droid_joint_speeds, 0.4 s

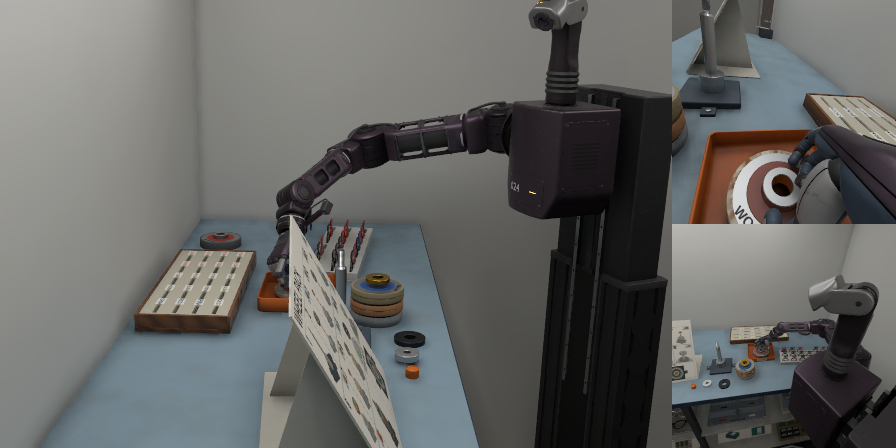R joints 78 39 -98 72 120 -37 -8, 580 -90 928, -24 40 -88, 86 51 0, 30, tips 12 10 91, 13 69 91, 5 37 61, -8 34 53, -18 33 47. Torso joints 705. Base. Camera 1125 1409 1492, -37 -89 -26, -93 38 2

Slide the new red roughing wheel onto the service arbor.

[0.29, 0.13, 0.00, 0.22, -0.09, -0.16, 0.32, 0.63, 0.000, 0.000, 0.000, 0.000, 0.000, 0.000, 0.000, 0.000, 0.000, 0.000, 0.001, 0.003, -0.001, 0.000, 0.003, 0.000, 0.000, 0.000, 0.000]
